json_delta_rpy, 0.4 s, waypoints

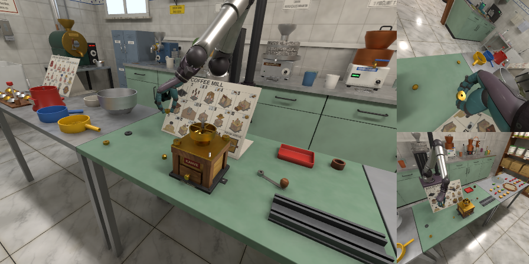R 512 -9 160, 0 0 -100, 54 -84 0, 18, tips 14 30 124, 24 62 126, 7 64 125, -9 41 59, -20 39 53. Base. Camera 1068 461 419, -78 -44 -45, -51 86 4

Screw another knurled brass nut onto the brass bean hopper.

{"arm": {"position": {"x": 32.6, "y": 139.9, "z": 31.0}, "rotation": {"roll": 0.7, "pitch": -0.2, "yaw": 22.5}, "grip": 0.04, "thumb": {"thumb_x": 1.0, "thumb_y": 7.9, "thumb_z": -2.0}, "index": {"index_x": -0.8, "index_y": -4.5, "index_z": -1.3}, "middle": {"middle_x": -0.1, "middle_y": -2.7, "middle_z": -1.0}, "ring": {"ring_x": -0.2, "ring_y": 0.3, "ring_z": -0.3}, "little": {"little_x": 0.6, "little_y": -0.1, "little_z": 0.1}}, "base": {"forward": 0.0, "left": 0.1, "turn_left": 0.0}}
